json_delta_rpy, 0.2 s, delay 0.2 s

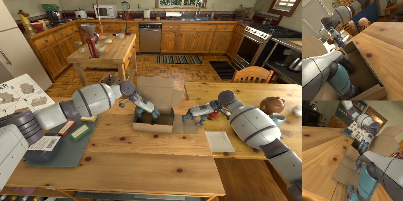R 701 -158 12, -1 20 -98, -5 98 20, 34, tips 23 20 139, 24 95 140, 8 54 93. L 685 119 23, 0 0 -100, -6 100 0, 59, tips 22 -18 153, 30 -97 154, 6 -99 154. Base. Head 9 41. Camera 160 12 648, 75 11 -66, 15 -99 0

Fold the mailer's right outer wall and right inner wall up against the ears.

{"right": {"position": {"x": 0.0, "y": -0.2, "z": 10.2}, "rotation": {"roll": 6.3, "pitch": 0.3, "yaw": 0.0}, "grip": 0.26, "thumb": {"thumb_x": -0.7, "thumb_y": 1.6, "thumb_z": -0.6}}, "left": {"grip": 0.37, "thumb": {"thumb_x": -0.9, "thumb_y": 1.1, "thumb_z": 0.0}, "index": {"index_x": 0.0, "index_y": -1.2, "index_z": 1.1}, "middle": {"middle_x": 0.0, "middle_y": 1.3, "middle_z": -0.1}}}
